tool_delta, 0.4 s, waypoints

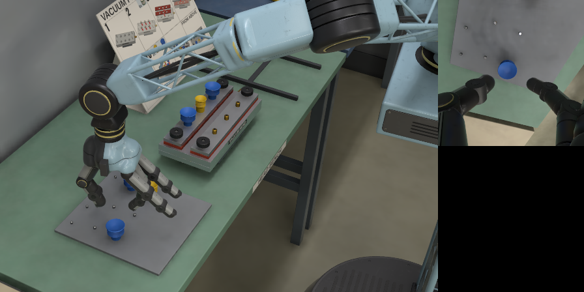R -165 1035 1113, 4 100 0, 99 -4 -14, 49, tips 0 -38 176, 30 122 159, 0 35 178, -30 122 159. Base. Camera 1144, 3 62 78, 100 -5 0

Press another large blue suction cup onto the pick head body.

R495496543501499499501t500500500i500504496m500500500r500504497 B500500500
